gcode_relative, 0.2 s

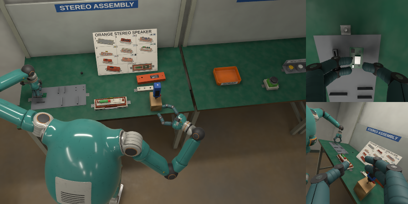R 291 -374 245, 48 87 -7, 80 -41 43, 35, tips 0 -26 145, 12 25 146, -12 25 146. L 409 430 35, 0 0 -100, 98 21 0, 20, tips 0 19 130, 12 -18 131, -12 -18 130. Base. Camera -468 -360 1591, 51 3 -86, 14 -99 5

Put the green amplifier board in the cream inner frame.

T1 G91 G1 X0.0 Y0.0 Z0.0 A0.0 B0.0 C0.0 S35.0
T2 G91 G1 X-0.1 Y0.2 Z-2.2 A0.0 B0.0 C0.0 S19.9
